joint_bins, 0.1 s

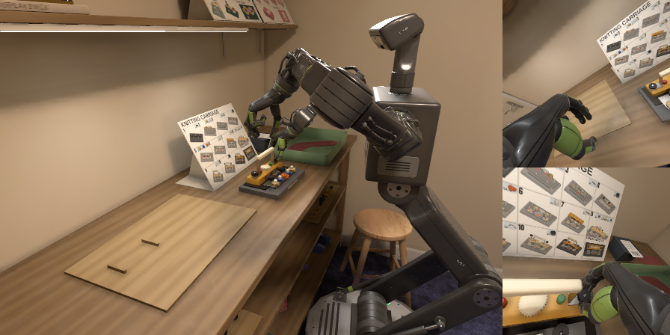R joints 88 56 -101 128 42 -87 122, 456 -227 77, 15 17 -97, 76 -66 0, 18, tips 12 31 123, 25 62 125, 7 65 126, -10 43 55, -22 42 51. L joints 138 57 -105 128 92 -82 70, 394 191 304, -1 0 -100, -100 1 1, 31, tips 15 -23 124, 24 -69 125, 6 -70 125, -10 -40 66, -21 -39 60. Torso joints 369. Base. Camera 149 1107 574, 28 -89 -37, -96 -29 -1

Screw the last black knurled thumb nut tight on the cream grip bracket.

130 125 125 127 130 124 135 6 128 128 128 128 128 128 128 128 128 128 128 128 128 128 128 128 128 128 128 128 128 128 84 128 128 128 128 128 128 128 128 128 128 128 128 128 128 128 128 128 128 128
